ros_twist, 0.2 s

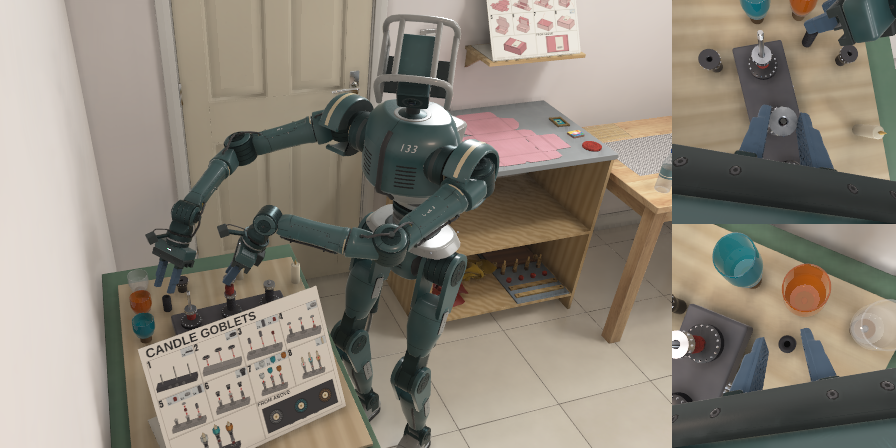R 654 -325 945, 49 6 -87, 14 -99 1, 38. L 566 -156 1023, 31 -40 -86, -78 -63 1, 30. Base. Camera 1420 933 2115, -63 -54 -56, -67 75 3

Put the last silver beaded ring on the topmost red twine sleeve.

right_twist: {linear: {x: 0.000, y: 0.000, z: 0.000}, angular: {x: 0.00, y: 0.00, z: 0.00}}
right_gripper: {position: 0.038}
left_twist: {linear: {x: 0.001, y: 0.000, z: -0.032}, angular: {x: 0.00, y: 0.00, z: 0.00}}
left_gripper: {position: 0.021}
cmd_vel: {linear: {x: 0.000, y: 0.000}, angular: {z: 0.00}}
